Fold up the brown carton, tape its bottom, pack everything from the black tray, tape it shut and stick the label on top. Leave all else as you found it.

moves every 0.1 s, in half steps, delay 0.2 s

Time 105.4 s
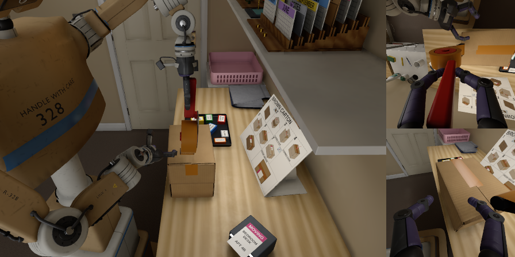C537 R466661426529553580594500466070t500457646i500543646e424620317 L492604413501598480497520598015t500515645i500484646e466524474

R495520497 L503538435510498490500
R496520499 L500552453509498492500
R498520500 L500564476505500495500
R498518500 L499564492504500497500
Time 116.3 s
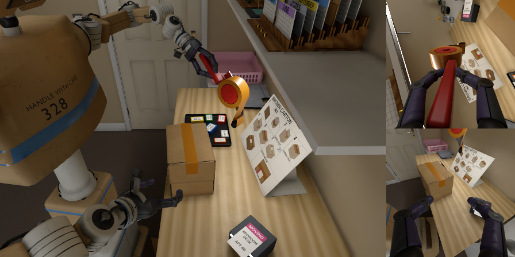C537 R476630357541547578589500454069t500457646i500543647e404591270 L514599466563558448455582537015t500516645i500484646e428563541

B492546508
B492549508
B491553509
B490556509
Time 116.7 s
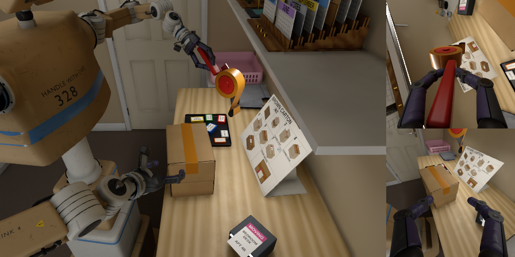C537 R477631377539547579590500456069t500457646i500543647e406591290 L513599487564558450455582536015t500516645i500484646e425563561

B490559509
B490562510
B489563511
B489562510
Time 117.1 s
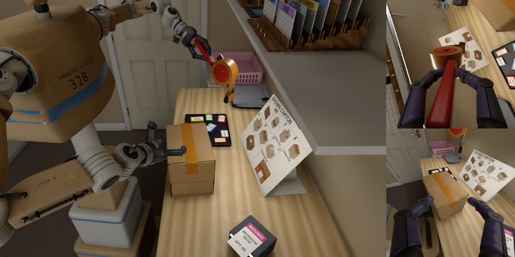C537 R477631403537547580591500458069t500457646i500543647e409591315 L510599515566558451454582534015t500516645i500484646e420563587

B489564510
B489565510
B489564511
B489563511
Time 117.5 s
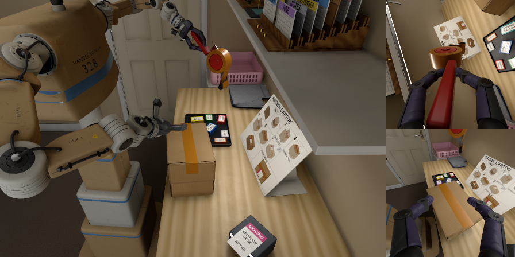C537 R477630434535547581592500461069t500457646i500543647e411591343 L506599546567558453453582533015t500516645i500484646e414563615

B489561510
B490558509
B490556509
B491552508
